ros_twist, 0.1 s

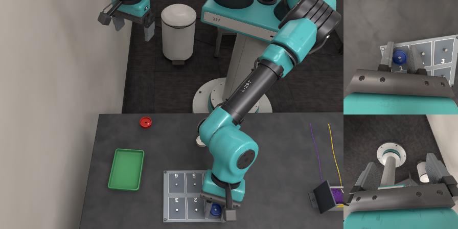R 602 -285 203, 0 0 -100, 0 -100 0, 94. L 938 136 28, 50 9 -86, 18 -98 0, 29. Camera 1153 119 728, -51 -25 -82, -45 89 0

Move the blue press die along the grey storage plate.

right_twist: {linear: {x: 0.000, y: 0.000, z: 0.000}, angular: {x: 0.00, y: 0.00, z: 0.00}}
right_gripper: {position: 0.094}
left_twist: {linear: {x: 0.000, y: 0.000, z: 0.000}, angular: {x: 0.00, y: 0.00, z: 0.00}}
left_gripper: {position: 0.054}
